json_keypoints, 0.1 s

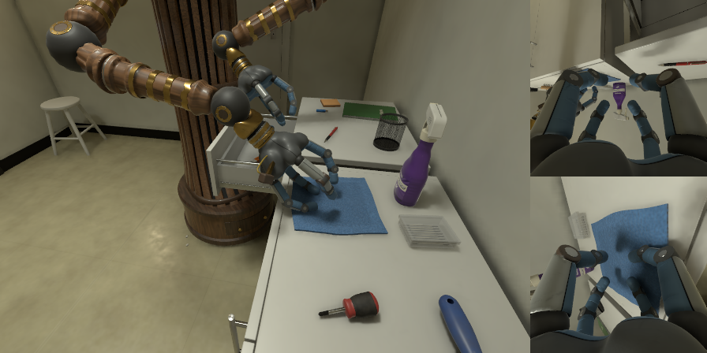R 871 -136 837, 56 49 -67, -82 21 -53, 58, tips 0 -39 178, 38 -1 178, -1 38 178, -40 0 179. L 601 -58 905, 73 22 -64, -64 55 -54, 60, tips 0 40 179, 39 0 179, 0 -40 179, -40 0 179. Camera 1188 -504 1223, -67 45 -59, 56 83 -1
{"right": {"points": [804.4, -195.0, 916.9, 903.5, -143.9, 857.7, 839.2, -127.2, 816.3], "thumb": [0.0, -39.4, 178.4], "index": [38.1, -1.3, 178.3], "middle": [-1.3, 38.5, 178.4], "ring": [-39.8, 0.0, 178.9]}, "left": {"points": [512.6, -84.5, 981.8, 575.0, -35.9, 883.0, 626.2, -80.2, 926.2], "thumb": [0.0, 39.9, 178.9], "index": [39.4, 0.0, 179.1], "middle": [0.0, -40.0, 179.1], "ring": [-39.6, 0.0, 178.6]}}

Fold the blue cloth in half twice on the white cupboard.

{"right": {"points": [804.5, -194.1, 913.8, 904.7, -143.4, 855.1, 837.9, -126.2, 812.2], "index": [42.0, 1.7, 179.3], "middle": [1.5, 41.4, 179.4], "ring": [-39.5, 0.0, 178.9]}, "left": {"points": [512.6, -84.5, 981.0, 575.0, -35.9, 882.3, 626.1, -80.2, 925.4], "thumb": [0.0, 40.4, 178.7], "index": [39.7, 0.0, 179.2], "middle": [0.0, -39.7, 179.2], "ring": [-40.4, 0.0, 179.2]}}
